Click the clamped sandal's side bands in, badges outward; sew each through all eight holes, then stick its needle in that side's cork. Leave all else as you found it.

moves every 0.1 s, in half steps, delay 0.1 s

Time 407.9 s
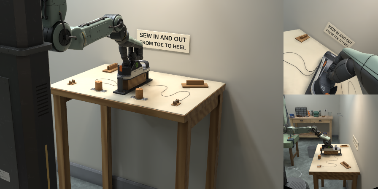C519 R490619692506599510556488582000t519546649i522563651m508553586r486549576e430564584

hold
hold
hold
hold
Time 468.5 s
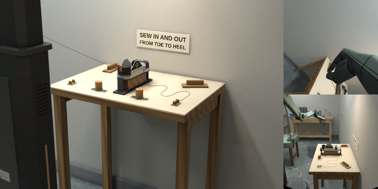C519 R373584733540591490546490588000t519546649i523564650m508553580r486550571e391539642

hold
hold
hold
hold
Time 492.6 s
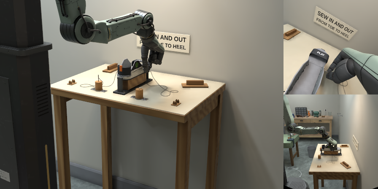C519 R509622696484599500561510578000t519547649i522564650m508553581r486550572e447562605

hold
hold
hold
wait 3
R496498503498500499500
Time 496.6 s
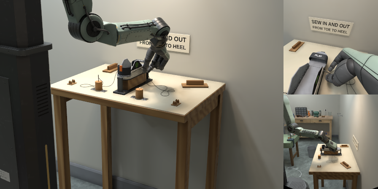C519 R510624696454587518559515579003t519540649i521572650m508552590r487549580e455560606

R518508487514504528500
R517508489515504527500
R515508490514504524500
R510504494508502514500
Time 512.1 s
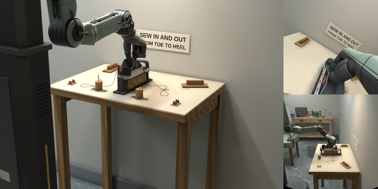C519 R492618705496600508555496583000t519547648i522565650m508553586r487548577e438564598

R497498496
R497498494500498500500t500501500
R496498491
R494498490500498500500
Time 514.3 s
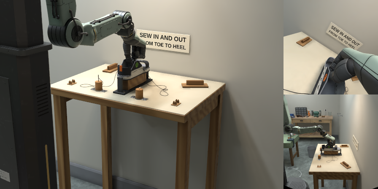C519 R491619704496600507553496585000t519548649i522565650m508553586r487548577e438564597

hold
hold
hold
hold
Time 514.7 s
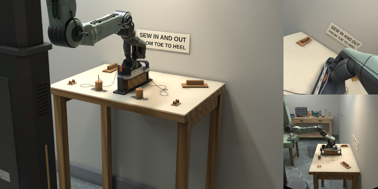C519 R491619704496600507553496585000t519548649i522565650m508553586r487548577e438564598

hold
R503502499
hold
R503500499
R503500499
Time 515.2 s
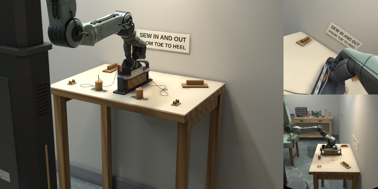C519 R492620704496600507553496585000t519548649i522565650m508553586r487548577e438564598

R504502497
hold
hold
hold
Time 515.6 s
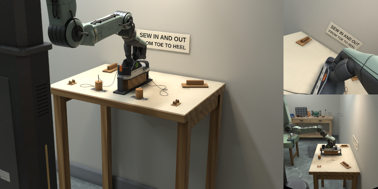C519 R492620704496600507553496585000t520547649i522565650m508553586r487548577e438564598

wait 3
R503500499
hold
R504500497
hold
R505502498
hold
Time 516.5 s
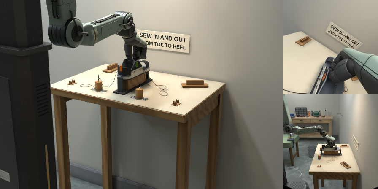C519 R492620703496600508553496585000t520547649i522565650m508553586r487548577e438564598

hold
hold
hold
Ri500499500
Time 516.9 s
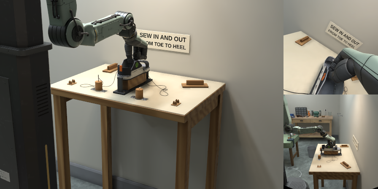C519 R493620703496600507553496585000t520548649i522564650m508553586r487548577e438564598

hold
hold
R501484498
R503466495
R509450491
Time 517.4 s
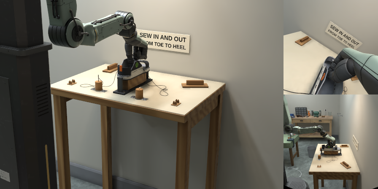C519 R493620703496600507553496585000t519548649i522565650m508553586r487548577e438564598

R510462494
R505484498
hold
hold
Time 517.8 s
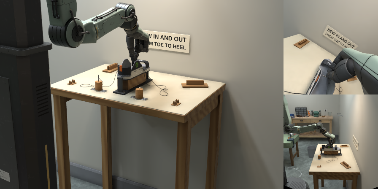C519 R495611702496600508553496585000t519548649i522564650m508553586r487548577e438564598

R504488497t500500499i500499500m500500501
R511468492t500497500i500503500m500500502r500500501
R528466486501502498500t500493500i499507500m500500503r500500502
R550480480499504497500t500493500i499508500r500500503
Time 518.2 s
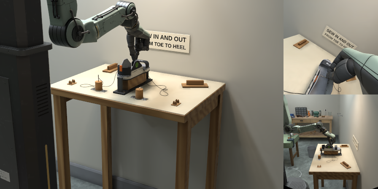C519 R495609702496600507553496585000t519547649i522565650m508553587r487548577e439564598

R557504479497504496500
R552528481499504497500m500500501
R539538483
R528536486
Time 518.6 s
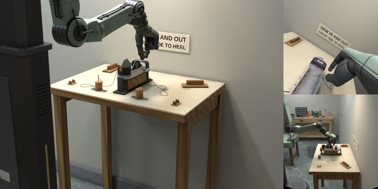C519 R507609697498600507556495583003t519540649i521572650m508553589r487548580e441563599

R518526492
R507512495
R501502498
hold
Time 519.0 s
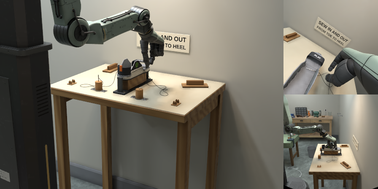C519 R512614695498600507556495583003t519540649i521572650m508553590r487548580e442563599

hold
hold
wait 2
R501506498504502514500
R505512496508502527500
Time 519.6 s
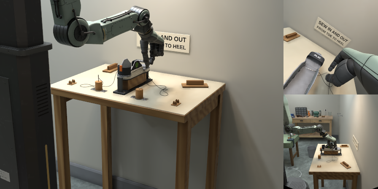C519 R512614695498600507556495583003t519540649i521572650m508553590r487548580e442563599

R507514495509502533500
R508514498511504534500
R506514497511504534500
R505512496511504534500
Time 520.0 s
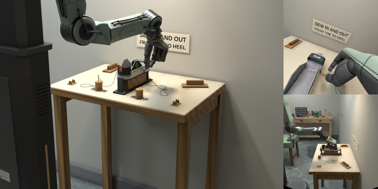C519 R512617695473595515558503581003t519540649i521572650m508553590r487548580e448562602

R506514494511504534500
R506516494511504534500
R505516496511504534500
R506516497512504532500
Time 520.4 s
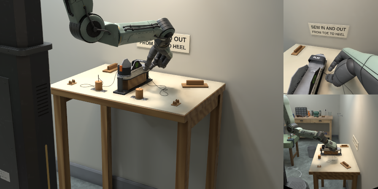C519 R512620694452585523558511580003t519540649i521572650m508553590r487548580e455560604

R505516496512504532500
R503516495509504530500
R502510496506502519500
hold
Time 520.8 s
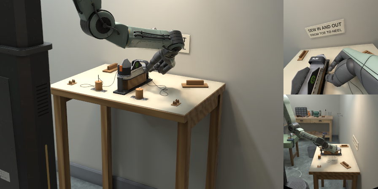C519 R512623693433567531557519580003t519540649i521572650m508553590r487548580e464557607

hold
hold
hold
hold
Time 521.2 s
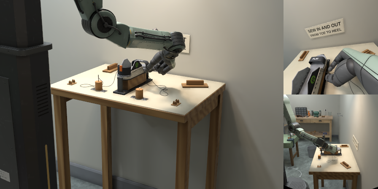C519 R512623693432566532557520580003t519540649i521572650m508553590r487548580e465557607

hold
R499506506
R494510511
R491510511
R492510510
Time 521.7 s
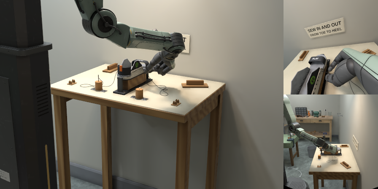C519 R511624694432566532557520580003t519540649i521572650m508553590r487548580e465557608

R492510507
R493508505
hold
hold
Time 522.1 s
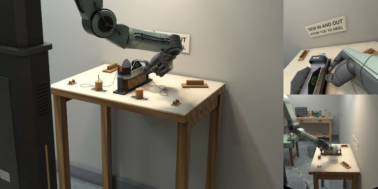C519 R510626696432566532557520580003t519540649i521572650m508553590r487548580e465556608

R500500500
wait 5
Rt500504500i500497500
Rt500505500i500495500
Rt500505500i501495500
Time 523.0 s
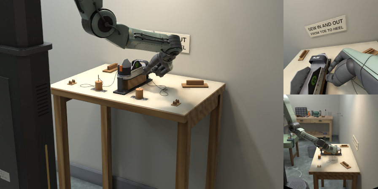C519 R509626696432566532557520580003t519541649i521572650m508553590r487548580e465557608

Rt500504500i501495500
Rt500504500i501495500
Rt500504500i500495500
Rt500504500i500495499
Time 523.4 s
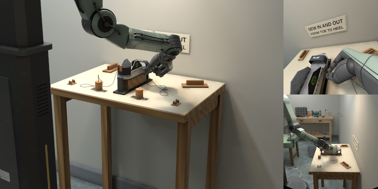C519 R509626696432566532557520580000t520547649i522565651m508553590r487548580e465557608

Rt500505500i501494499
Rt500506500
Ri501497499
Rt500506498i500495499m500500499r500500499
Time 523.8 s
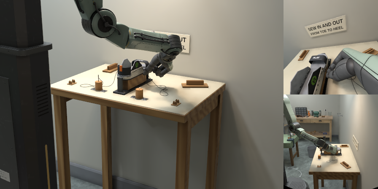C519 R509626696432566532557520580000t519549650i522563651m508553590r487548580e465557608

Rt501507497i501493498m500499496r500500496
R501496498
R504490497m500500496r500500496
R506484497m500500496r500500497
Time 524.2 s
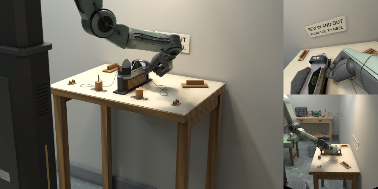C519 R510626696432566532557520580000t519549649i523563651m508552586r487548576e465557608

R508482498m500500496r500500497
R505482498m500500496r500501497
R504482500m500501497
R503482499r500501498
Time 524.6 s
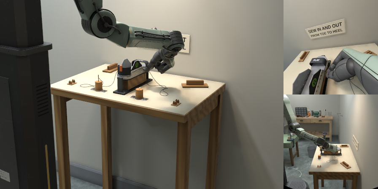C519 R511622695432567532557520580000t519549649i523563650m508552581r487549572e465557608

R503480499r500501499
R502486501
R502494501
hold
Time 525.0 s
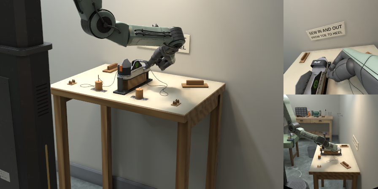C519 R512619696432567532557520580000t519549649i523563650m508553580r487550571e464557607

hold
hold
hold
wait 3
R499496502
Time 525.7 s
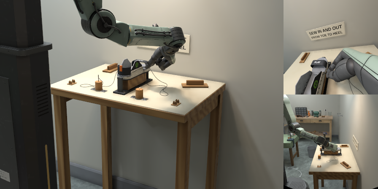C519 R512619696432566532557520580000t519549649i523563650m508553580r487550571e465557607

R496492503
R496492503
R499492502
R502492501
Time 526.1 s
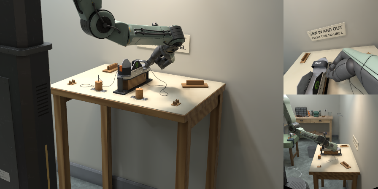C519 R511617696432566532557520580000t519549649i523563651m508553580r487550571e464557607

R503492499
R505494498
R506496497
hold
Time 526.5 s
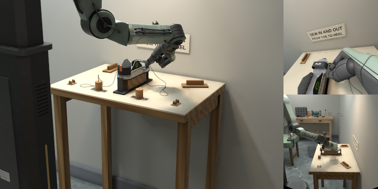C519 R512616696432566532557520580000t519549649i523563651m508553580r487550571e464557607

hold
Rt501508498
hold
hold
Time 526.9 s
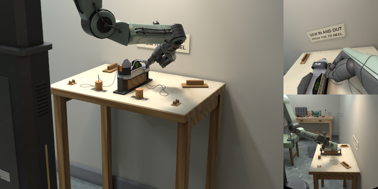C519 R512616696432566532557520580000t519549649i523563651m508553580r487550571e464557607

Rt501503499i500498499m500500503r500499502
Rm500499505r500499505
Rt501502499i500499500m500499506r500499506
Rm500500505r500499505
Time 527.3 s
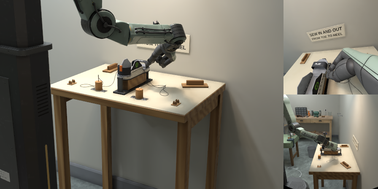C519 R512616696432566532557520580000t518547650i523562650m508553583r487549573e464557607

Rm500500504r500499503
Rt501504499i500499500r500500502
Rr500500501
Rt501505499i500497499
Rm500500499r500500499
Ri501496499m500500498r500500498
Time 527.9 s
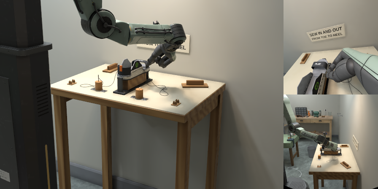C519 R512616696432566532557520580000t519549649i522564651m508552588r487548578e464557607

hold
Ri501496499
Rt501503499i501497499
Ri500498499
Rt501502499i500499500m500500501r500500501
Rt500502499i499501500m500500502
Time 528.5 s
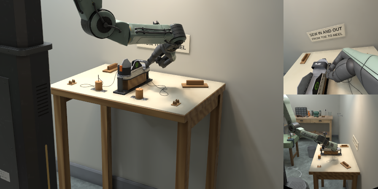C519 R512616696432566532557520580000t519547649i523562650m508552587r487548578e464557607

Rr500500502
Rt501503499
Rt501503499i500501500
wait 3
Ri500503501
Rm500500501
Ri500501500
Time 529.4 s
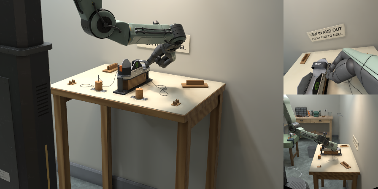C519 R512616696432566532557520580000t519547649i523562650m508552589r487548579e464557607

Rt501506498i501496499m500500498r500500498
Rt501507498i501495498m500500497r500500497
Rt501504498i500500499r500500498
Rt500496499i499506500m500500501r500500501
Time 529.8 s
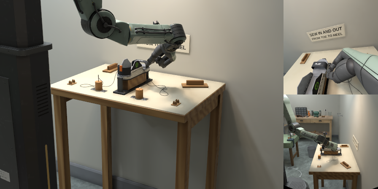C519 R512616696432566532557520580000t519548649i523563651m508552587r487548577e464557607

Rt500490500i498511501m500500503r500500503
Ri499510500
Ri499506500
hold
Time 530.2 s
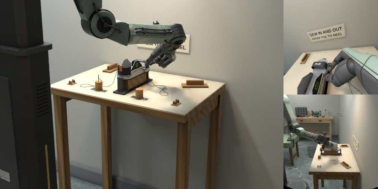C519 R512616696432566532557520580002t519541648i522572651m508552589r487548579e464557607

hold
hold
R504506497500492500500
R510514494500484500500t501501500
R510518494500478500500
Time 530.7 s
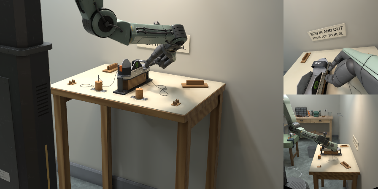C519 R513617695431566529553519582005t519539648i521574651m508552590r487548580e466556608

R505522496500476500500t500501500
R499522497500478500500
R496518500499482497500
R496510500499488497500
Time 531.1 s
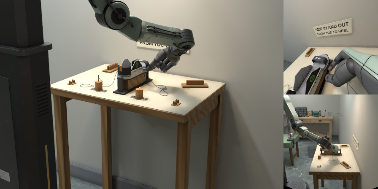C519 R513621694427566518540519589004t519540648i521574651m508552590r487548580e476550614

hold
R500500500500500500500
hold
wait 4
R496500503500510500500
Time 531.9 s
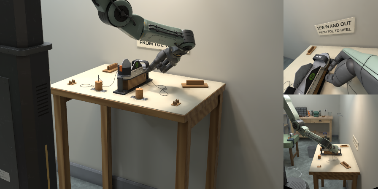C519 R513622694427567514536519591004t519540648i521574651m508552590r487548580e479549615

R492500507500522500500
R486500508500528500500
R484500507500528500500
R484502507500520500500
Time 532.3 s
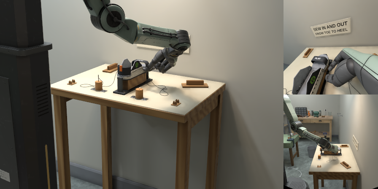C519 R511622695430567524548520586004t519540648i521574651m508552590r487548580e470554611

R487506507500512500500
R490508506
R493510505502502501500
hold
